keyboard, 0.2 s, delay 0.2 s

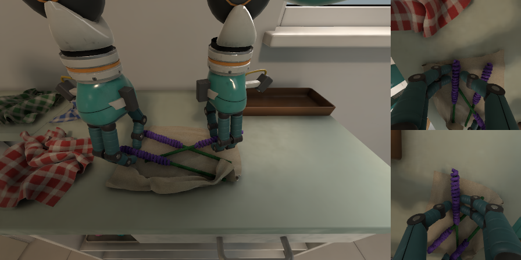R 47 223 222, 0 100 1, 32 1 -95, 14, tips 0 -16 145, 12 15 146, -12 15 146. L -125 221 188, 0 100 -1, 29 1 96, 15, tips 0 16 145, 12 -16 146, -12 -16 146. Base. Head 0 42. Camera 1050, 0 67 74, 100 0 0

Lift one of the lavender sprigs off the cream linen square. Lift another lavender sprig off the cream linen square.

R> x4 L> a6 r1 w1 x4
